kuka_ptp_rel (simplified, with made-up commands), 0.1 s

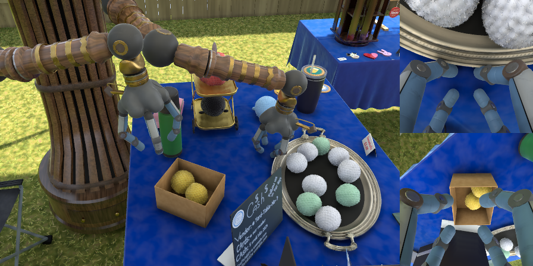R joints -11 88 -72 61 75 -94 -24, 727 291 233, 13 14 -98, -8 99 13, 65, tips 0 -42 179, 42 0 178, 0 42 178, -42 0 179. L joints 8 91 106 71 -100 -82 107, 614 702 21, -9 -10 -99, 99 9 -10, 43, tips 0 31 178, 33 1 179, 0 -32 178, -32 0 179. Torso joints 164. Camera 1453 243 844, -75 18 -63, 24 97 0

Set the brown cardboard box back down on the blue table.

R: GRIP(64.6)
L: PTP_REL {A1 0.18, A2 -0.10, A3 -0.02, A4 -0.63, A5 0.30, A6 -0.08, A7 1.23}
L: GRIP(46.2)
L: SET_thumb({thumb_x 0.0, thumb_y 1.0, thumb_z 0.2})
